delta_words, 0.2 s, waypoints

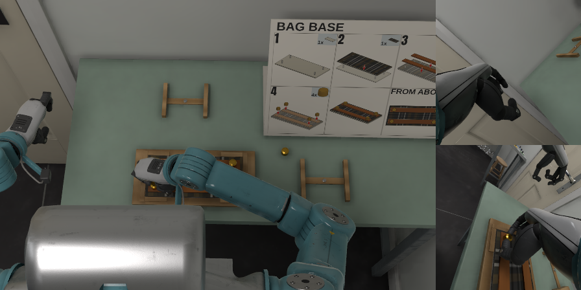R -151 1288 444, 0 100 0, -90 0 45, 5, tips 18 32 106, 18 60 108, 7 44 66. L -382 1192 567, 8 91 41, -18 42 -89, 19, tips 17 -23 106, 17 -70 108, 6 -43 74. Base. Camera 1310, -1 92 39, 100 1 0

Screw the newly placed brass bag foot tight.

R right 0 tipaway 0 close 5t500505497i501495497m500501498 L right 0 open 1t500500500i500500499m500500500 B500500500
